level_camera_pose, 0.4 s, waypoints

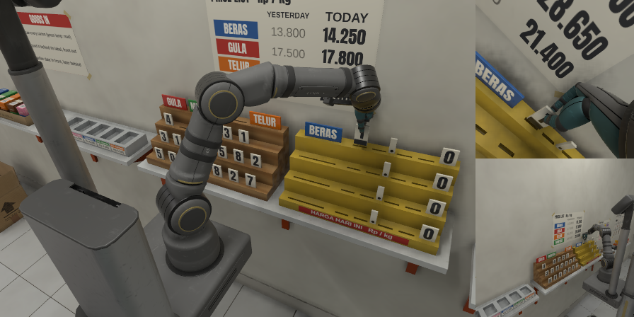R 294 493 803, 5 100 8, 53 -9 84, 0, tips 13 30 104, 14 45 105, 5 37 60. Base. Camera 1585, -5 57 82, 100 9 0
R574623451505600508553491584000t500500500i500500500m500500500 B500500500

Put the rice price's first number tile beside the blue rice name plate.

R573628451505600508553491584000t500503500i501497499
